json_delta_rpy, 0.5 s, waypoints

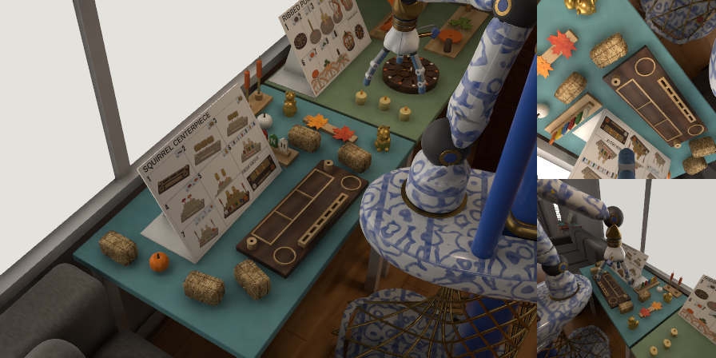R 202 -269 339, 0 0 -100, 0 100 0, 142, tips 0 -82 147, 71 41 147, -71 41 147. Base. Camera 163 1167 1320, 19 -69 -70, -97 -26 -1

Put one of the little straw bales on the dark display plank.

{"arm": {"position": {"x": 22.3, "y": 0.5, "z": -71.2}, "rotation": {"roll": -0.3, "pitch": -0.2, "yaw": 0.5}, "grip": 0.79, "thumb": {"thumb_x": 0.0, "thumb_y": 16.6, "thumb_z": 0.3}, "index": {"index_x": -17.2, "index_y": -9.7, "index_z": 0.4}, "middle": {"middle_x": 17.1, "middle_y": -9.7, "middle_z": 0.4}}}
